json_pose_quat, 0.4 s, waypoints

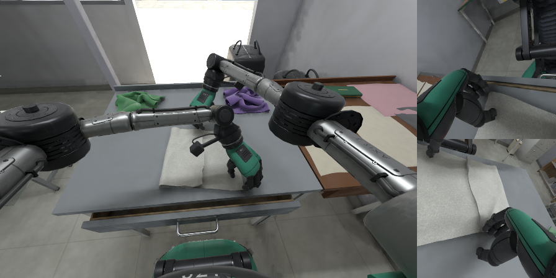R 583 -40 834, 8 -10 -99, -68 72 -13, 35, tips 15 22 124, 21 72 126, 4 72 126, -13 72 121, -27 74 109. L 331 -125 826, -3 -3 -100, 75 66 -4, 35, tips 15 -22 124, 21 -72 126, 4 -72 125, -12 -72 121, -28 -74 110. Base. Head -5 42. Camera 148 -7 1264, 63 -6 -78, -9 -100 1
{"right": {"position": [0.583, -0.040, 0.834], "rotation": [0.021, -0.369, 0.927, -0.060], "gripper": 0.035, "thumb": [0.015, 0.022, 0.124], "index": [0.021, 0.072, 0.126], "middle": [0.004, 0.072, 0.126], "ring": [-0.013, 0.072, 0.121], "little": [-0.027, 0.074, 0.109]}, "left": {"position": [0.331, -0.125, 0.826], "rotation": [0.007, -0.410, -0.912, 0.017], "gripper": 0.035, "thumb": [0.015, -0.022, 0.124], "index": [0.021, -0.072, 0.126], "middle": [0.004, -0.072, 0.125], "ring": [-0.012, -0.072, 0.121], "little": [-0.028, -0.074, 0.110]}, "base": [0.000, 0.000, 0.000], "head": [-0.087, 0.734]}

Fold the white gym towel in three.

{"right": {"position": [0.553, -0.113, 0.836], "rotation": [-0.005, -0.360, 0.933, -0.002], "index": [0.021, 0.072, 0.125]}, "left": {"position": [0.331, -0.126, 0.826], "little": [-0.028, -0.075, 0.110]}, "head": [-0.088, 0.736]}
